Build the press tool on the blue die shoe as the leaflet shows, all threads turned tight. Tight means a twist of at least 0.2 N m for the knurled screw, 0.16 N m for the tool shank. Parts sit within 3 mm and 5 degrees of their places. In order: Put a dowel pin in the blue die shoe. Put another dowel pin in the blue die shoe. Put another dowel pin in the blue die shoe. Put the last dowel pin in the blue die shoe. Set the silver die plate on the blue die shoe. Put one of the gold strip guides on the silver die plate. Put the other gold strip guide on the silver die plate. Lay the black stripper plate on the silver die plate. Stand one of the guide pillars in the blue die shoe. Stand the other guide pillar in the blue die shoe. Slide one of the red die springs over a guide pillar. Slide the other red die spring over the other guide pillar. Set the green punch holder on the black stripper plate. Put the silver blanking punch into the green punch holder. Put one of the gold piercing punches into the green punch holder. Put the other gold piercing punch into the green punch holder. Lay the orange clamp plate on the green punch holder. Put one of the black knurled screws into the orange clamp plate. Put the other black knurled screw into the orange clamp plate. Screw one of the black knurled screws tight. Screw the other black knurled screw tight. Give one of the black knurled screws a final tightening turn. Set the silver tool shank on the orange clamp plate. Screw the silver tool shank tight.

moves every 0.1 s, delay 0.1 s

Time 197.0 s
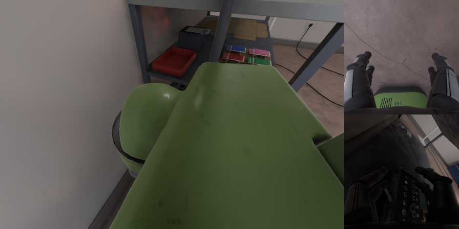C549 R528677432554538575572434481060t518462647i518538647m482538646r482462647e493630311 L479650086500600500402500521126t518574647i518426647m482426647r482574647e481612159 E417549

R509503497500496500500
R507502498500497500500
R505503499
R502505499
R500505500
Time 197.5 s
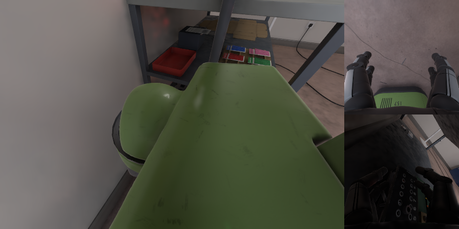C549 R531679431550538578573433485060t518462647i518538647m482538646r482462647e495630309 L479650086500600500402500521126t518574647i518426647m482426647r482574647e481612159 E417549

R500503500
R499503499
R499503499
R497503498r500498500
R496502498r500497500
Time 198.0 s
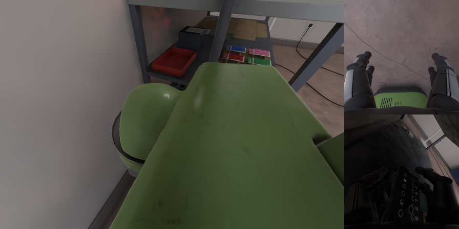C549 R531680431550538578573434485060t518462647i518538647m482538646r482465647e495631310 L479650086500600500402500521126t518574647i518426647m482426647r482574647e481612159 E417549

R495502498r500496500
R495502497r500495500
R494502497r500495500
R494502497r500495500
R495502498r500495500
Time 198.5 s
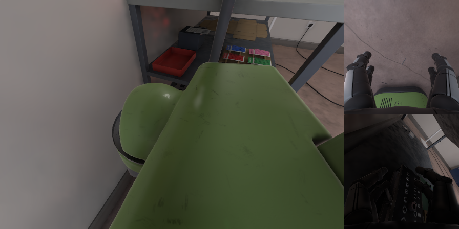C549 R528680430550538578573434485060t518462647i518538647m482538646r482464646e494631309 L479650086500600500402500521126t518574647i518426647m482426647r482574647e481612159 E417549

R496502498r500495500
R497501498
hold
R499498500r500496501
R500494501r500501500
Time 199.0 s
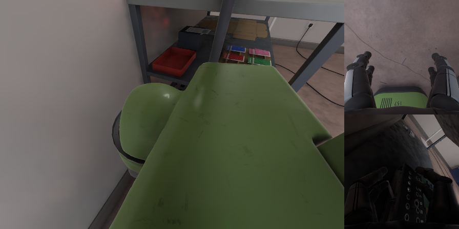C549 R527681429550538578573434485060t518462647i518538647m482538646r482459646e494632308 L479650086500600500402500521126t518574647i518426647m482426647r482574647e481612159 E417549

R501493501r500503500
R502494501
R505497503
R507500504
R505502503
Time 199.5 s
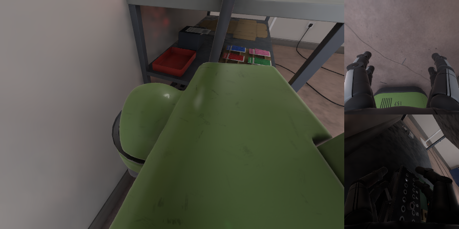C549 R528678430550538578573434485060t518462647i518538647m482538646r482461646e494631308 L479650086500600500402500521126t518574647i518426647m482426647r482574647e481612159 E417549

R502503502
R500504500
R500504500
R499503500
R499502499
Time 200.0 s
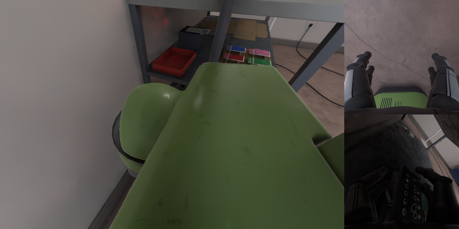C549 R529680431550538578573434485060t518462647i518538647m482538646r482463646e494631310 L479650086500600500402500521126t518574647i518426647m482426647r482574647e481612159 E417549

R498502498
R497501497
R496501496r500497501
R495501497
R495501497r500497501
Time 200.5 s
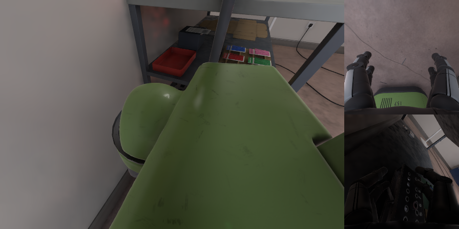C549 R528680430550538578573434485060t518462647i518538647m482538646r482464646e494631309 L479650086500600500402500521126t518574647i518426647m482426647r482574647e481612159 E417549

R495501497r500497500
R495499498
R496498498r500500499
Rr500501500
R499499499
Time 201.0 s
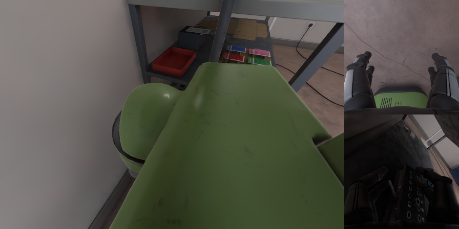C549 R525681428550538578573433485060t518462647i518538647m482538646r482461647e493632307 L479650086500600500402500521126t518574647i518426647m482426647r482574647e481612159 E417549

R499497500r500501500
R499495500
R501493501
R502494501
R501496501
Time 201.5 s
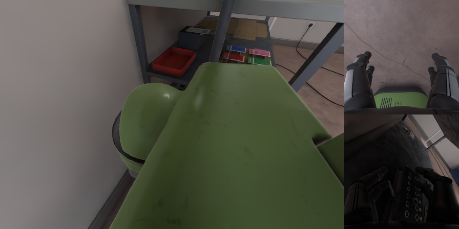C549 R525678428550538578573433485060t518462647i518538647m482538646r482462647e493631306 L479650086500600500402500521126t518574647i518426647m482426647r482574647e481612159 E417549

hold
hold
hold
R501498501501499499500t500494500i500506500m500506500r500494500
R501496502501498497500t500489500i500511500m500511500r500489500
R501492504501497494500t500486500i500514500m500514500r500486500
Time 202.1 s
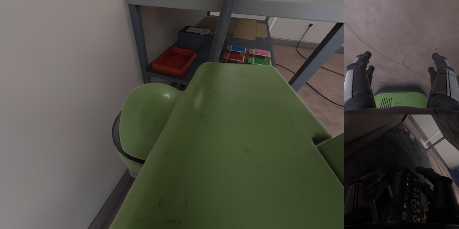C549 R525677429550537578573433485065t518459647i518540647m482540647r482460647e493631306 L479650086500600500402500521126t518574647i518426647m482426647r482574647e481612159 E417549

R501489506502495491500i500511500r500489500
R501486508503493489500
R502485509503493488500
R502483509504493487500
R502484509504493487500
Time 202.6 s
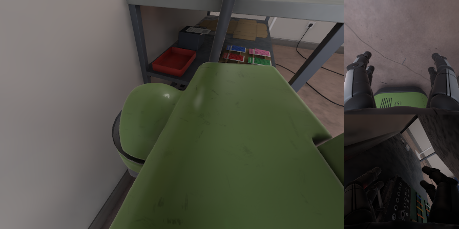C549 R526670433547524585560421489089t518447647i518553647m482552647r482447647e494632306 L479650086500600500402500521126t518574647i518426647m482426647r482574647e481612159 E417549

R502485508503493489500
R502487507502494491500
R501491505502496493500
R501494503502497495500
hold
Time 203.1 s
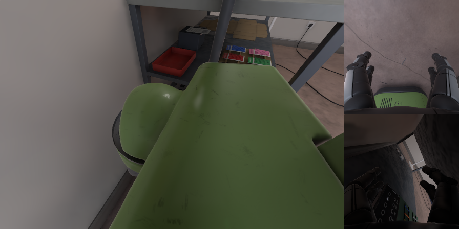C549 R526664437541513590547412491090t518447647i518553647m482552647r482447647e495635307 L479650086500600500402500521126t518574647i518426647m482426647r482574647e481612159 E417549

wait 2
Rm500501500
Rt500492500i500508500m500509500r500492500
Rt500475496i500525496m500525496r500475496
Rt500461487i500539488m500539488r500461488
Rt500461481i500540483m500540483r500460483
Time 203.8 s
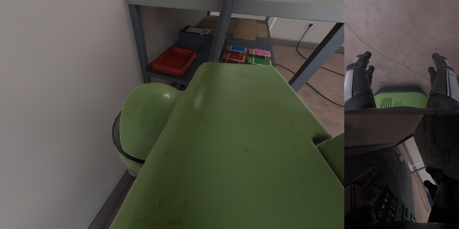C549 R527663437541512591546412491119t518432645i518567646m482567646r482433646e495635306 L479650086500600500402500521126t518574647i518426647m482426647r482574647e481612159 E417549

Ri500528484m500529484r500472484
Rt500488491i500515490m500515490
hold
hold
hold
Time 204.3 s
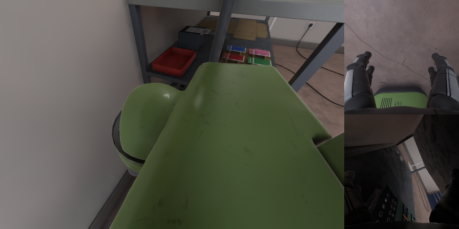C549 R527663437541512591546412491126t518399628i518602629m482602629r482400630e495635306 L479650086500600500402500521126t518574647i518426647m482426647r482574647e481612159 E417549

hold
R499499501499500498500
R499499502497500496500
R499499504496500493500
R499499505494500491500
R498499506493500488500
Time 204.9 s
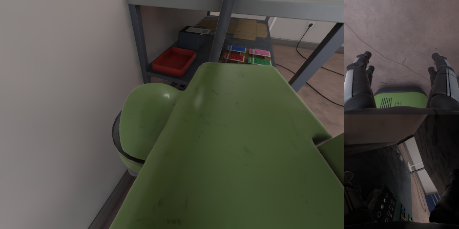C549 R526663438541512590540409494126t518399627i518602629m482602629r482400630e495634308 L479650086500600500402500521126t518574647i518426647m482426647r482574647e481612159 E417549

R497499507492500486500
R497501507491500485500
R497501507491500486500
R498503506492500487500
R498501506494500489500e499497509
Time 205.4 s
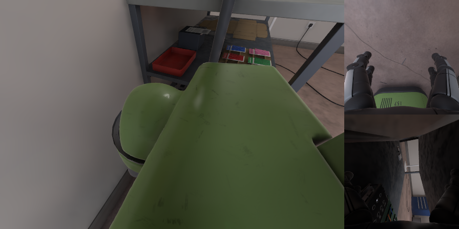C549 R525664441545515588516402509126t518399627i518602629m482602629r482400630e494630313 L479650086500600500402500521126t518574647i518426647m482426647r482574647e481612159 E417549

R498502504495500492500e499499506
R499501503496500495500e499498504
R501502501
R503503500498500501500
R504504500498500502500
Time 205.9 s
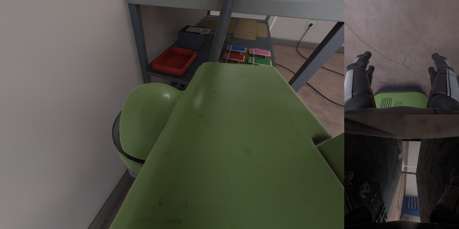C549 R525664443547516587503401517126t518399627i518602629m482602629r482400630e494629316 L479650086500600500402500521126t518574647i518426647m482426647r482574647e481611159 E417549

R504502500498500501500
R503502500
R501501500499500501500
hold
hold
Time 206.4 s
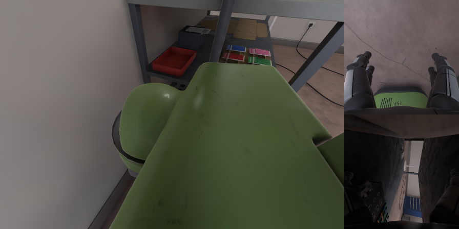C549 R526666443546520586505402520126t518399627i518602629m482602629r482400630e494627317 L479650086500600500402500521126t518574647i518426647m482426647r482574647e481611159 E417549

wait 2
R501500499
R501501497499500500500
R500501496
R498500496
R498499496
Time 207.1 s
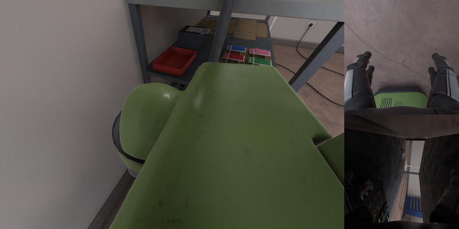C549 R526667442546521586505402521126t518399627i518602629m482602629r482400630e494627316 L479650086500600500402500521126t518574647i518426647m482426647r482574647e481612159 E417549

R498500496501500501500
R498500496501500502500
R498500496r500497498
R498501495501500501500
R498501495501501501500r500496497
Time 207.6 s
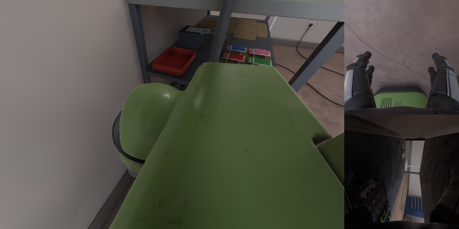C549 R525667440546521586507402520126t518399627i518602629m482602629r482401631e494628314 L479650086500600500402500521126t518574647i518426647m482426647r482574647e481612159 E417549

R498501495
R499500496500500501500
R499500496501500502500
R500500497
Rr500498498
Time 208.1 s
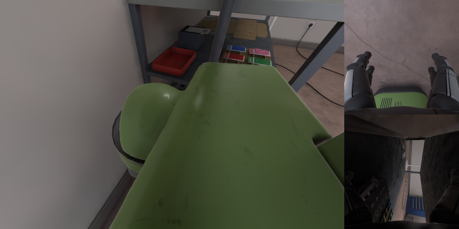C549 R524667438546521586509402519126t518399628i518602629m482602629r482398629e494629311 L479650086500600500402500521126t518574647i518426647m482426647r482574647e481612159 E417549

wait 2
Rr500497498
hold
R500500501r500497497
R501500503r500497497
R503500506501499499500r500497497
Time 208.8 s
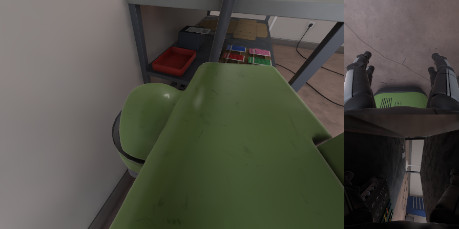C549 R525667438546521586510402518126t518399627i518602629m482602629r482398629e494629311 L479650086500600500402500521126t518574647i518426647m482426647r482574647e481612159 E417549

R504499509503499499500
R504499510503499499500
R504499510502499499500
R504499507502499499500
R503499505
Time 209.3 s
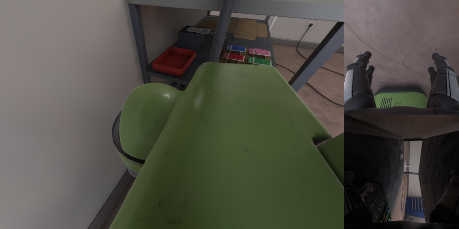C549 R526666443545518588508402516126t518399627i518602629m482602629r482397628e495629315 L479650086500600500402500521126t518574647i518426647m482426647r482574647e481612159 E417549

Rr500499499
R500499501
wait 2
R499499498r500500499
R498498495500499501500
R497499493499499502500r500500499
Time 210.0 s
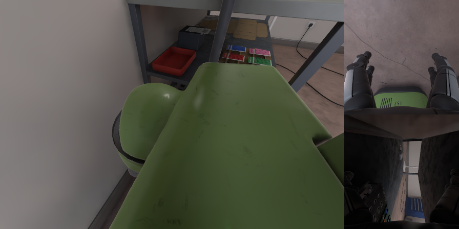C549 R527666443545517588507401515126t518399627i518602629m482602629r482397628e495629316 L479650086500600500402500521126t518574647i518426647m482426647r482574647e481611159 E417549

R496500492498500502500r500498498
R495500492497500502500r500497498
R496500492
R497500494498500501500
R498500495
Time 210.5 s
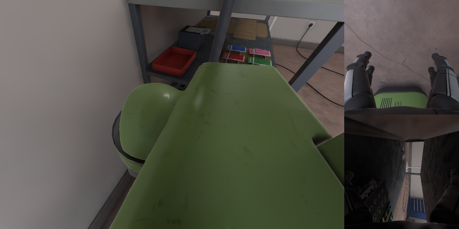C549 R525666439543521588510402518126t518399627i518602629m482602629r482399629e494628312 L479650086500600500402500521126t518574647i518426647m482426647r482574647e481612159 E417549

R498500496
R497500495
R497500495
R497500495
R497499495
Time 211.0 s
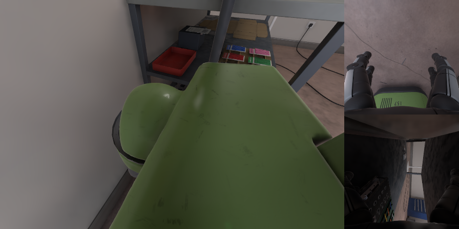C549 R523667436543523587511403520126t518399627i518602629m482602629r482398629e494627309 L479650086500600500402500521126t518574647i518426647m482426647r482574647e481612159 E417549

R498499496
R499499498
R499500498
hold
hold
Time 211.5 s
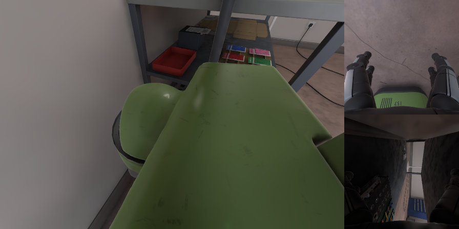C549 R522666435543522587511403520126t518399627i518602629m482602629r482398629e493628307 L479650086500600500402500521126t518574647i518426647m482426647r482574647e481612159 E417549

hold
R500500499
R499500497
R499500497
R499500497
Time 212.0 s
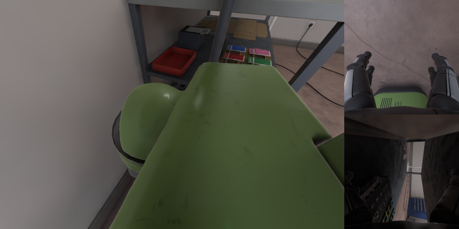C549 R522667434543523587511403520126t518399627i518602629m482602629r482398629e493628306 L479650086500600500402500521126t518574647i518426647m482426647r482574647e481612159 E417549

R499499498
R499499498
R500497499501500499500
R500495500502500499500
R499492500503500499500
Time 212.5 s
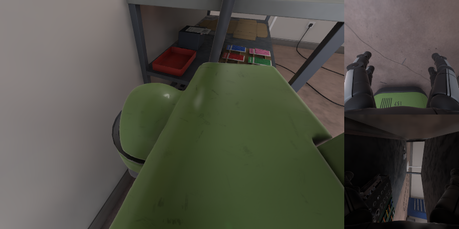C549 R521666433543522587511403520126t518399627i518602629m482602629r482398629e493628305 L479650086500600500402500521126t518574647i518426647m482426647r482574647e481612159 E417549

R499490498503500498500
R498492494
R496495491502500499500
R495498487
R494500486
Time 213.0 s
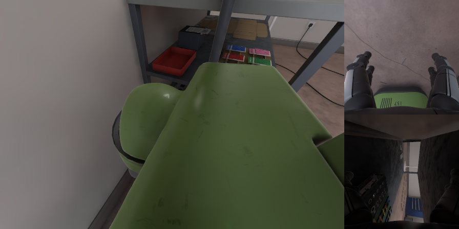C549 R520662431544517588508402515126t518399627i518602629m482602629r482398629e493629302 L479650086500600500402500521126t518574647i518426647m482426647r482574647e481612159 E417549

R495501487500500500500
R496503489499500501500
R498507493
R500508498498500501500
R501508501
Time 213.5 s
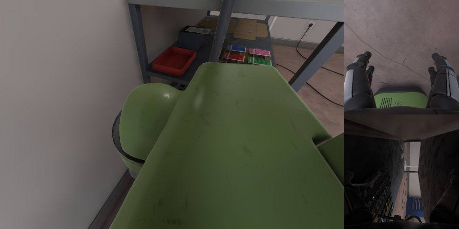C549 R518664425544518588509402516126t518399627i518602629m482602629r482398629e492630296 L479650086500600500402500521126t518574647i518426647m482426647r482574647e481612159 E417549

R501504501499500501500
R500503500
hold
hold
hold
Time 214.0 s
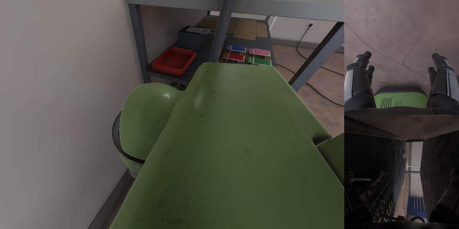C549 R518666425543520588510402518126t518399627i518602629m482602629r482398629e493629297 L479650086500600500402500521126t518574647i518426647m482426647r482574647e481612159 E417549

hold
hold
hold
hold
hold
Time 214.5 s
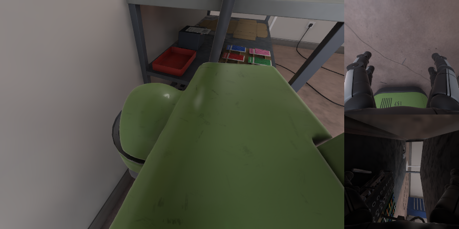C549 R518666425543521588510402518126t518399627i518602629m482602629r482398629e493629297 L479650086500600500402500521126t518574647i518426647m482426647r482574647e481612159 E417549

hold
hold
hold
R502499500501500503500
R503498499503500506500
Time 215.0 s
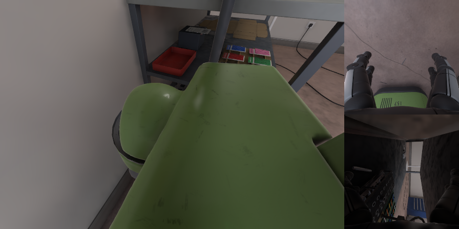C549 R518666425543521588510402518126t518399627i518602629m482602629r482398629e493629297 L479650086500600500402500521126t518574647i518426647m482426647r482574647e481612159 E417549

R504498498505500509500
R504499499506500510500
R506499501506501510500
R507500503505501510500
R506500504504501509500
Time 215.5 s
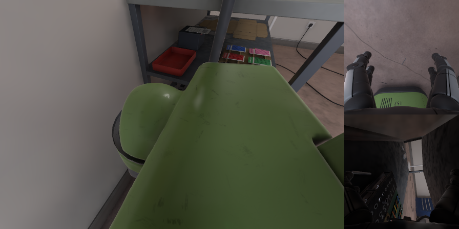C549 R521666424541520589526404510126t518399627i518602629m482602629r482398629e493631295 L479650086500600500402500521126t518574647i518426647m482426647r482574647e481612159 E417549

R506501503503502508500
R506500506
R506500511501500501500
R505501511
R504500509500500500500
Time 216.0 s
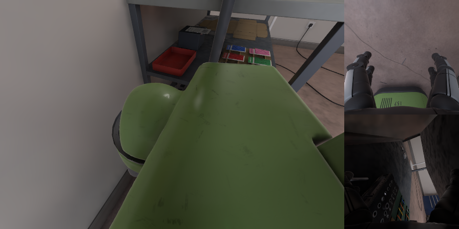C549 R524666427540520589536407504126t518399627i518602629m482602629r482398629e494631298 L479650086500600500402500521126t518574647i518426647m482426647r482574647e481611159 E417549

R502500506
R499500504
R498500503
R498500503
R498500503
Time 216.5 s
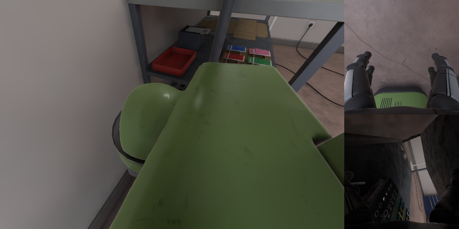C549 R524666431540520589536407504126t518399627i518602629m482602629r482398629e494631302 L479650086500600500402500521126t518574647i518426647m482426647r482574647e481611159 E417549

R498500503
R498500503
R498499503
R498499503
R498500503
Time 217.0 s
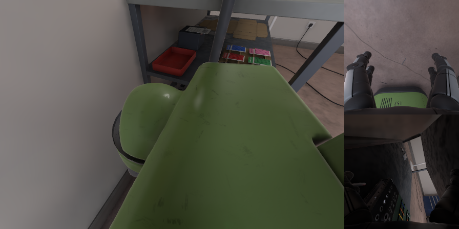C549 R523666433540520589536407504126t518399627i518602629m482602629r482398629e494631303 L479650086500600500402500521126t518574647i518426647m482426647r482574647e481612159 E417549

R498500503
R498499503
R499500502
R499500502
R499500502
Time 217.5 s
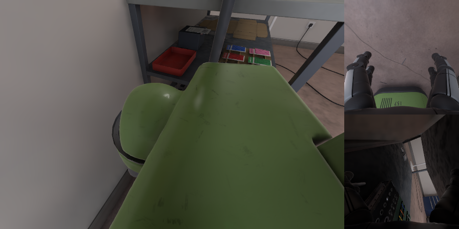C549 R522666434540520589536407504126t518399627i518602629m482602629r482398629e494631305 L479650086500600500402500521126t518574647i518426647m482426647r482574647e481612159 E417549

R499499502
R499499501
R499499501
hold
hold
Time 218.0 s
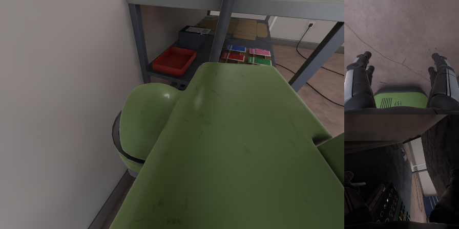C549 R522666435540520589536407504126t518399627i518602629m482602629r482398629e494631306 L479650086500600500402500521126t518574647i518426647m482426647r482574647e481612159 E417549

R500500500
hold
hold
R499499501
R499499502
R499500502
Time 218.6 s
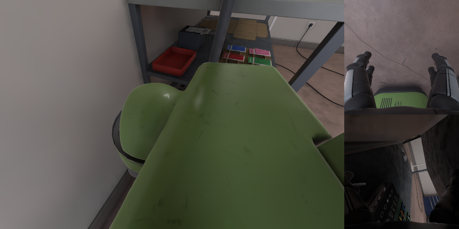C549 R522666436540520589536407504126t518399627i518602629m482602629r482398629e494631306 L479650086500600500402500521126t518574647i518426647m482426647r482574647e481612159 E417549

R499500501
R500499499
R501496497501500500500
R503494494504500502500
R505492492506501503500
